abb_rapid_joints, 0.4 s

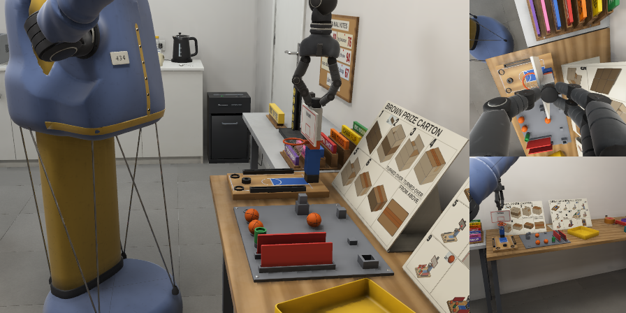R joints 123 9 -115 90 -72 32 148, 785 76 269, 0 -1 -100, 93 36 0, 22, tips 0 -22 176, 15 22 178, -15 21 178. Torso joints 608. Base. Camera 1294 -1224 534, -49 82 -31, 86 52 2
MoveAbsJ [122.6,8.6,-114.8,89.5,-71.5,31.9,147.9], vmax, fine, tool0;
g_MoveTo 21.5;
Set_thumb [0.0,-22.2,176.5];
Set_index [15.2,22.3,177.7];
Set_middle [-15.2,21.3,177.7];
Set_torso [607.6];
Set_base [0.0,0.0,0.0];

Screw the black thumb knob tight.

MoveAbsJ [122.6,8.6,-114.8,89.6,-71.6,31.9,148.1], vmax, fine, tool0;
g_MoveTo 30.4;
Set_thumb [0.0,-27.2,176.7];
Set_index [15.2,27.3,178.0];
Set_middle [-15.2,25.2,178.2];
Set_base [0.0,-0.1,0.0];
